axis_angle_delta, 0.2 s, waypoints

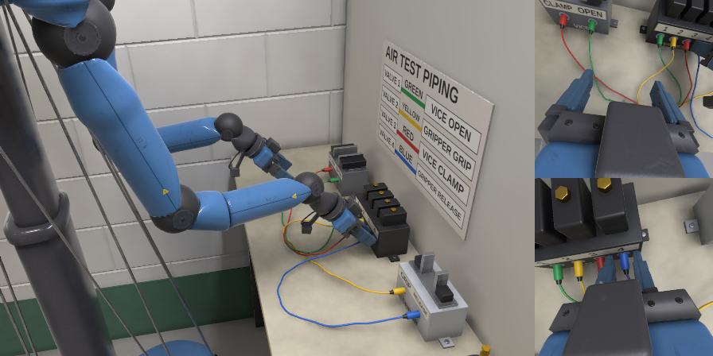R 628 -138 54, 67 -8 -74, -12 -99 0, 30. L 503 93 137, 69 -10 -72, -14 -99 0, 94. Base. Camera 165 -953 770, 22 83 -51, 96 -28 -5

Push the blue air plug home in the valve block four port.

right position: -0.3 0.0 0.2; gripper: 3.3
base: 0.0 0.0 0.0
